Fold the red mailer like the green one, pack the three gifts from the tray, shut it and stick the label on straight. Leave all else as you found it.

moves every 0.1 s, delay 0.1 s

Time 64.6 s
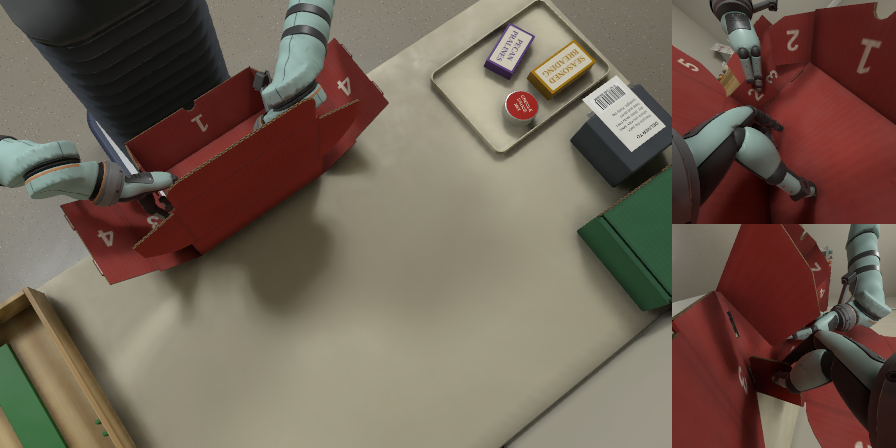C573 R444731318537578449581500558000t512534603i514544605m505537553e344710348 L471740338499600499571501570057t513509602i513416605m505463562e497698424

L502508502i499511502
L501500502
L499489503
L495469505499498498500t499501501
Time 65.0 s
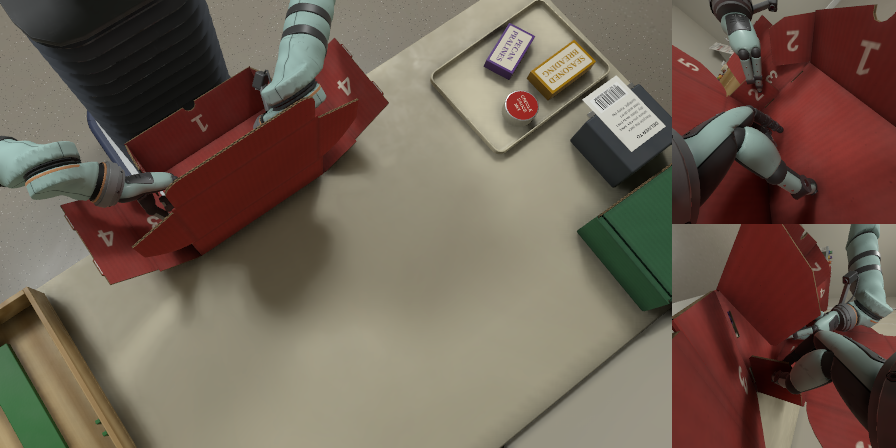C573 R444731318537578450581500558000t512534603i514544605m505538553e344710348 L471739338500600500571500570052t516507603i512421606m505463562e497698425

L491452507497499498500t497503501i501493499
L488448510497500498500i501487498
L486453513497500497500t498502500i501487497e512488502
L483471524495500496500i501492498
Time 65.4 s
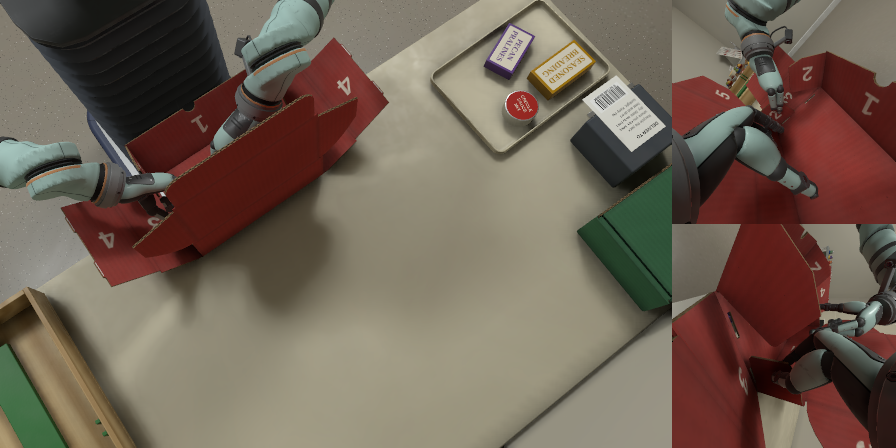C573 R444731318536578450581500558000t512534603i514544605m505538553e344710348 L467720341503600495570501571058t514510603i512416605m505463562e503693426

L478489535494500496500
L475500544494500496500
L474506548494501496500e497520536
L475509547494501495500e492522536
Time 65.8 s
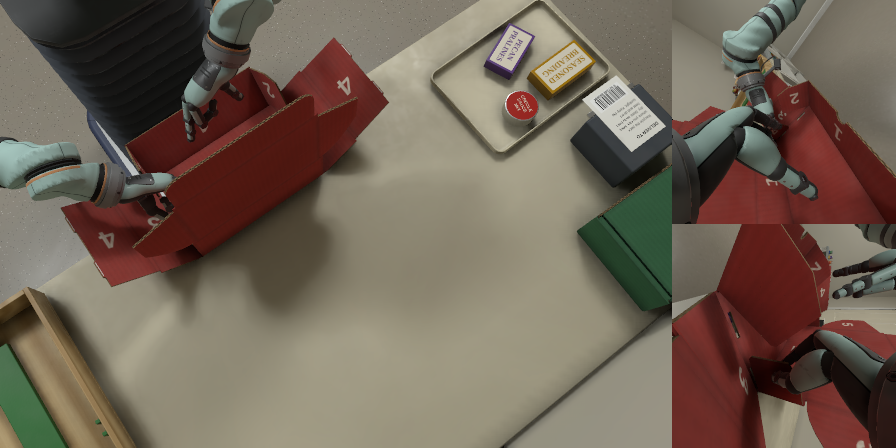C573 R444731318536578450581500559000t512534603i514544605m505538553e344710348 L458716357510598486570503571061t513511603i513411604m505463562e506696435

L475511542493500495500
L477517531490500493500
L479522520487500490500
L482523510487500490500
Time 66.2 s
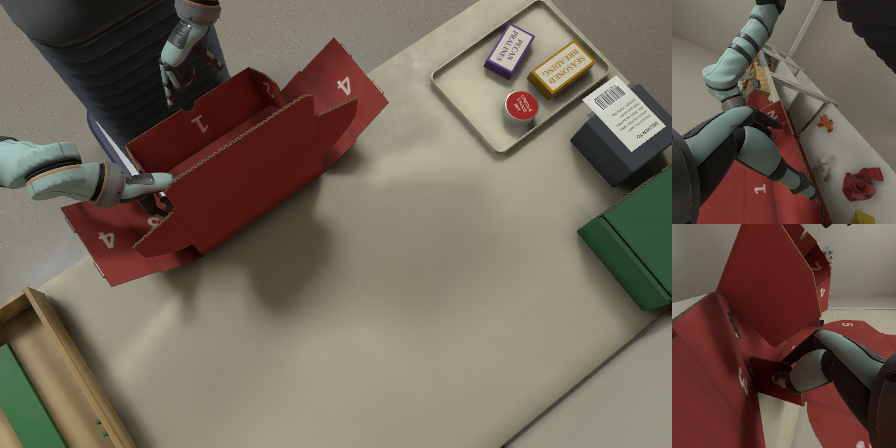C573 R444731318536578450581500559000t512534603i514544605m505538553e344709348 L448722372519594472571507570061t513511603i513411604m505463562e501706451

R499502500500500500500 L486522502489500491500
R499504501498500499500 L492520491493500495500
R497505503496501498500 L497516482
R497506503495501497500 L501504478503500501500
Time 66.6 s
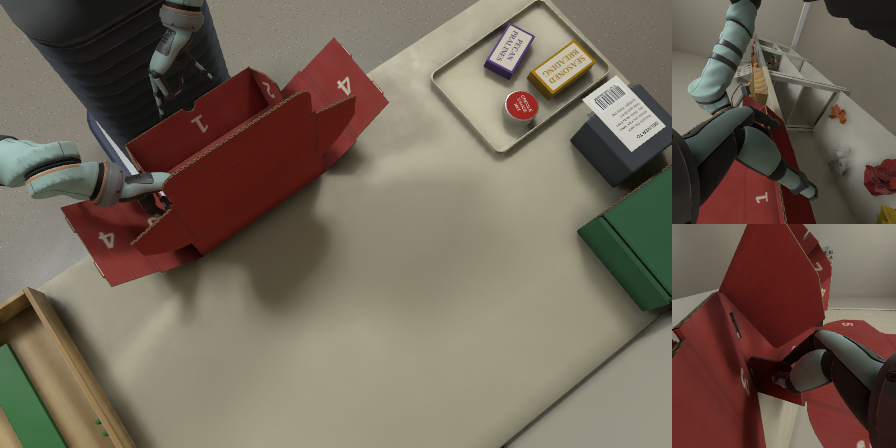C573 R444731318538577448581500558000t512534603i514544605m505538553e344710349 L443731371529587459571509569061t513511603i513411604m505463562e491714460

R497506503495500497500 L503492478506500504500
R497505503497500498500t506520491 L507487480508500507500
L511487482510500507500
L512489483507500505500i499500500
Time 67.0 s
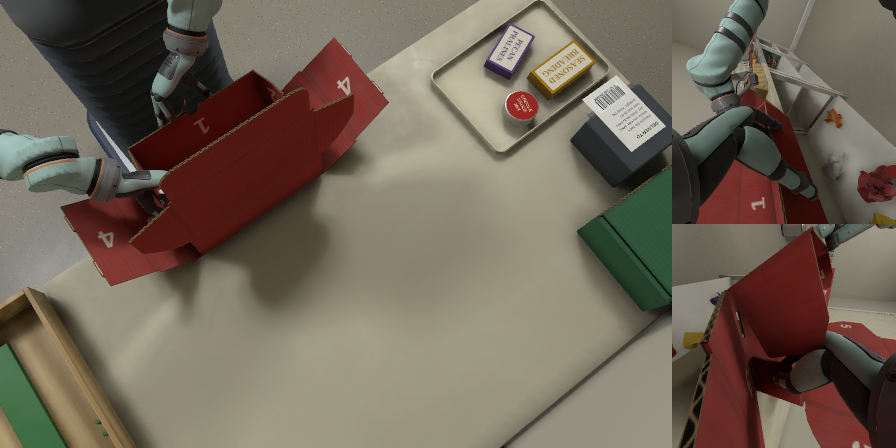C573 R444732319541571443582499558000t511534603i514544605m505538553e341712353 L445729362522592468571507570061t513511603i514411604m505463562e493711448

R498504502500500500500 L511493485
R498506502496500498500 L507496492
R498508502491500495500e495509518 L503498497i498499499
R498509502489500493500e493510521 Li497498499
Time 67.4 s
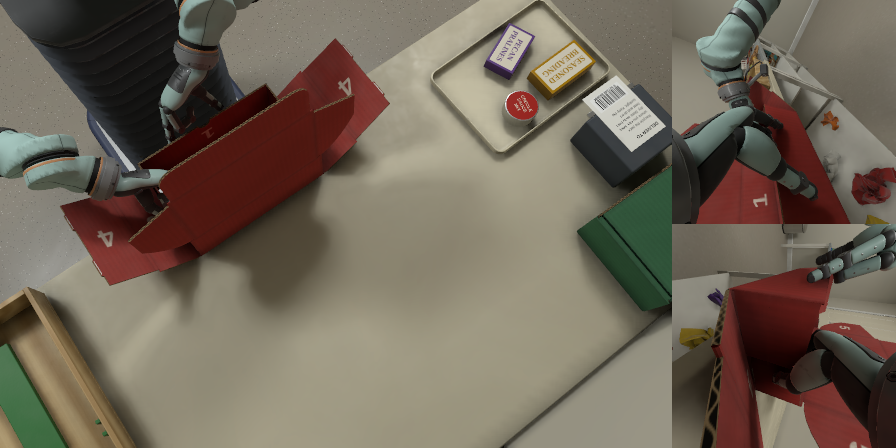C573 R443732319543567440582499558000t511534603i514544605m505538553e340713354 L449727357519594473571506570061t513511603i515412605m505463562e496707442

R498510502490500493500t505521490e492508518 L501497502
R498509501494500497500 L502491512i496497498
R499507500498500500500 L505485523
R499507500 L511484529500500500500i500499500
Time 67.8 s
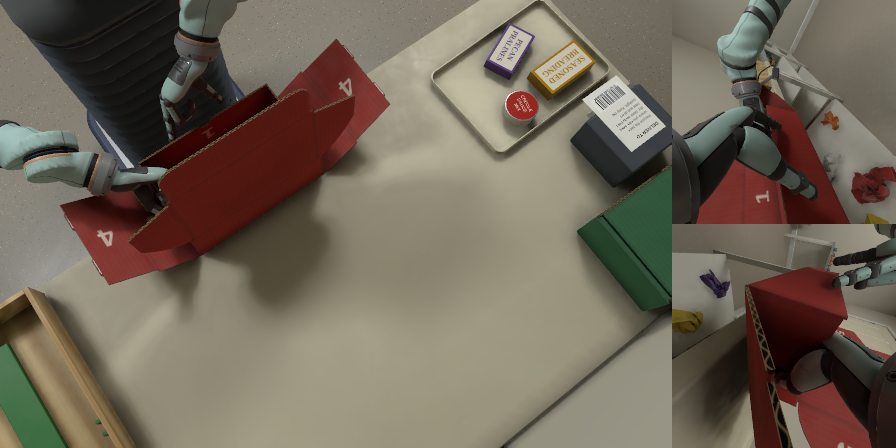C573 R443732319548556432582499557000t509534603i514544605m505538553e338716361 L449724360520594472571506570061t513511603i512412604m505463562e498707443

L517484529501501500500i501499500
L527486528503502501500e523483528
L535487527504503502500e525477533
L538488526504503502500e526472535
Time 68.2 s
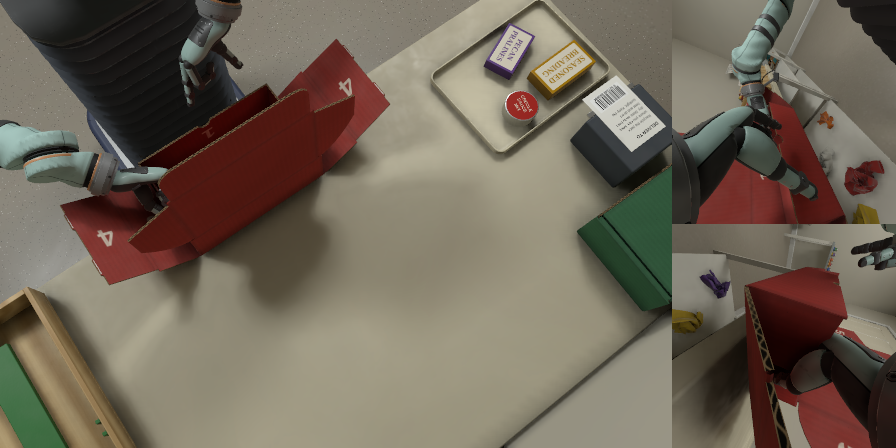C573 R443732319548556432582499557000t509534603i514544605m505538553e338716361 L459718373518595474572505569061t513511603i512411604m505463562e506702454

L539488527504503502500e523469536
L539488527505503502500e519467537
L539488526505503501500e515466536
L539488526504503501500e511466535
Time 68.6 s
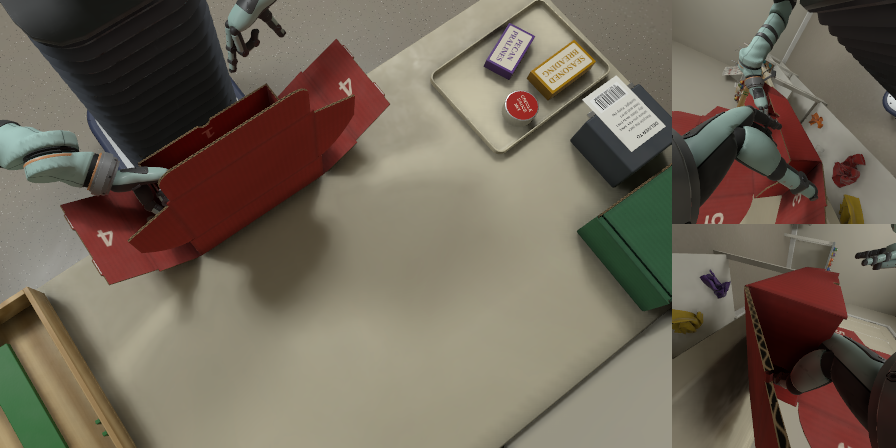C573 R443732319548556432582499557000t509534603i514544605m505538553e338716361 L477713384514597479575503566061t513511603i512411604m505463562e516689470

L536489524504503502500e507470531
L522492515
hold
hold
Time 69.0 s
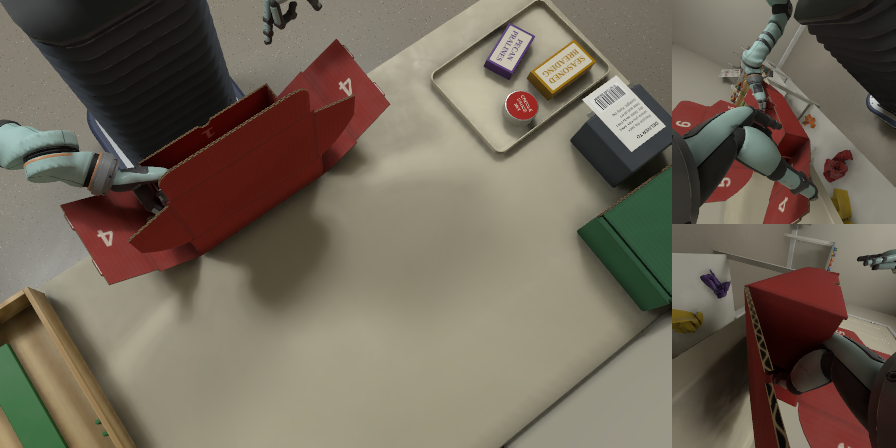C573 R443732319548556432582499557000t509534603i514544605m505538553e338716361 L489710393511598482578502563061t513511603i512411604m505463562e520677482

hold
Li501500500m500500501
Li502500500m499499510
Li504499500m499490527
